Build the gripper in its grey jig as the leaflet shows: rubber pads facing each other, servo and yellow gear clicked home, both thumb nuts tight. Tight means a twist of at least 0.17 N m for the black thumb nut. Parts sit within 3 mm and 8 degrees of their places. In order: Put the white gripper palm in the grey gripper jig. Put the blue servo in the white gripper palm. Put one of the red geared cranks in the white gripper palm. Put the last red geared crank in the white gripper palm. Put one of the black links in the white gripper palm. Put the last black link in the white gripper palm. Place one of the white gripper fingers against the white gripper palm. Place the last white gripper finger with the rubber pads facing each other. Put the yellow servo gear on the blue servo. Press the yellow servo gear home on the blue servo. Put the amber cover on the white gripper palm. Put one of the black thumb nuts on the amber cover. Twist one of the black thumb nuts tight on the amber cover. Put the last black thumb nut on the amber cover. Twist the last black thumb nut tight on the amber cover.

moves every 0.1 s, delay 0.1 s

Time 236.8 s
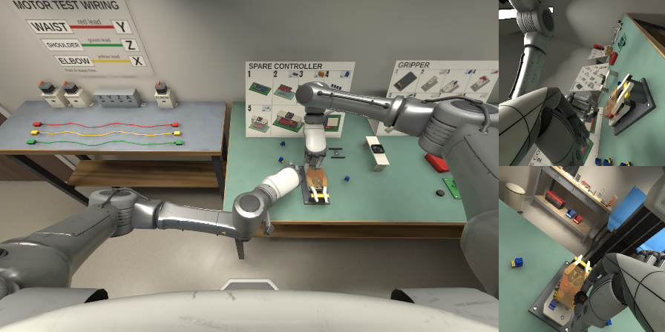C555 R555654357500600499500499400010t517532622i518568623m507549568r489547561e601577319 L533647338517566573416548477000t522452587i519449634m507453580r489457571e414624296 E500555

L542510493506514501500
L535507494505512501500
L525505495503509501500
L516503497502506500500
L507501499
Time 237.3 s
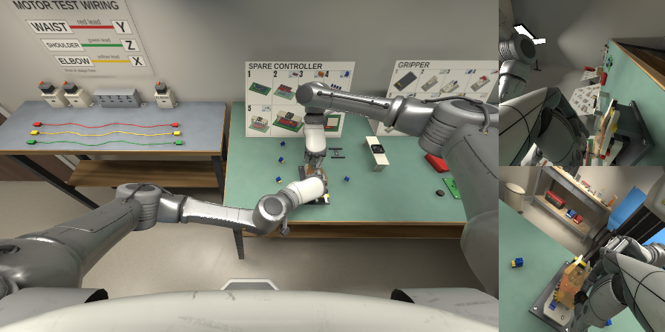C555 R555654357500600499500499400010t517532622i518568623m507549568r489547561e601577319 L552651335530560575412547498000t522452587i519449634m507453580r489457571e427624300 E500555

hold
L499499499500501500500
hold
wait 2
L498499499
R498498498
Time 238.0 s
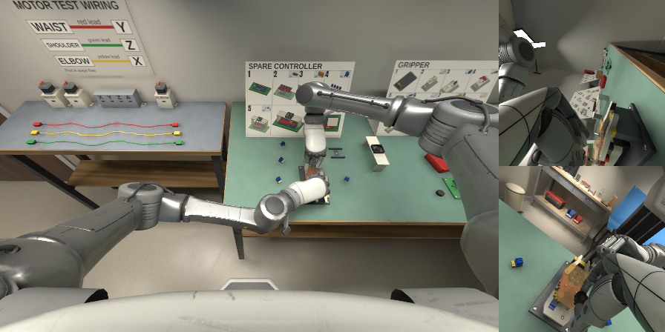C555 R555654357500600499500499400010t517532622i518568623m507549568r489547561e601577319 L553651335532559574412547501000t522452587i519449634m507453580r489457571e429624301 E500555

L498499499
hold
hold
hold
R499500499499500501500 L500502500
R499501500498500501500 L500506502
